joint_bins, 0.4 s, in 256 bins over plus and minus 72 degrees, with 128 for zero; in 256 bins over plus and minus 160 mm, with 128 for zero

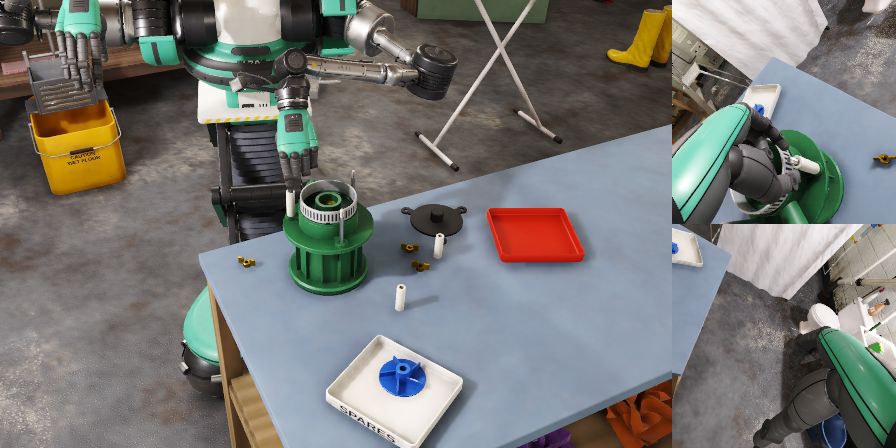R joints 127 82 -75 127 -84 98 -135, 362 -282 1240, 0 0 -100, 100 0 0, 96, tips 15 -12 123, 21 106 124, 4 106 125, -13 107 122, -28 104 102. L joints 83 38 -72 119 50 -94 72, 475 56 1039, 0 1 -100, -100 1 0, 14, tips 15 -26 124, 15 -69 125, 6 -43 74, -9 -41 66, -22 -39 59. Torso joints 281. Base. Camera 1574 -8 1782, -78 11 -61, 13 99 1

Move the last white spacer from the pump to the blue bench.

128 128 128 128 128 128 128 255 128 128 128 128 128 128 128 128 128 128 128 128 128 128 128 125 130 123 129 123 133 130 38 128 128 128 128 128 128 128 128 128 128 128 128 128 128 128 128 128 128 128
